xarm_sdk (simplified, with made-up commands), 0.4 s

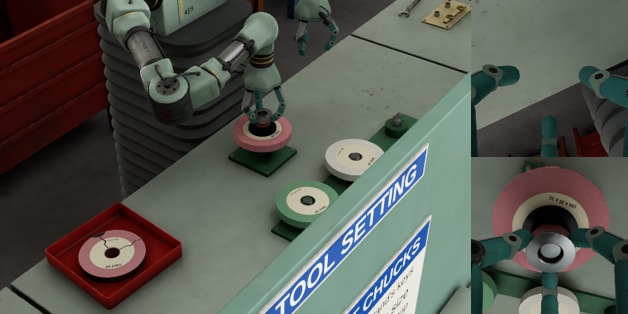R 406 -117 136, 0 0 -100, 17 98 0, 43, tips 0 -29 146, 26 16 146, -26 15 146. L 362 163 193, 0 0 -100, 0 -100 0, 67, tips 0 41 146, 36 -21 146, -36 -21 146. Base. Camera 1380 -1381 1226, -51 61 -61, 78 63 -3
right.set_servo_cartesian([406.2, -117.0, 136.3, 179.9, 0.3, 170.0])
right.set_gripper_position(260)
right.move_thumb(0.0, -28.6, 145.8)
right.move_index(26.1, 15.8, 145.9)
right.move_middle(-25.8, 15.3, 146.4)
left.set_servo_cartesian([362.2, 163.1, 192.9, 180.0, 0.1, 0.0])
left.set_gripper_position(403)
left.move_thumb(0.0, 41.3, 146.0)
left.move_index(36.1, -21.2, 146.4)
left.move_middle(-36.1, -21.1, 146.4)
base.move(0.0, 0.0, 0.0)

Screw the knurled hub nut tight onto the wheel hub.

right.set_servo_cartesian([407.2, -117.3, 136.2, 179.9, 0.2, 203.7])
right.set_gripper_position(337)
right.move_thumb(0.0, -37.2, 145.9)
right.move_index(33.3, 19.4, 146.0)
right.move_middle(-33.1, 19.5, 146.5)
left.set_servo_cartesian([362.4, 162.8, 192.7, 179.9, 0.1, 0.0])
left.set_gripper_position(405)
left.move_thumb(0.0, 41.6, 145.9)
left.move_index(36.9, -21.7, 146.3)
left.move_middle(-36.4, -21.4, 146.3)
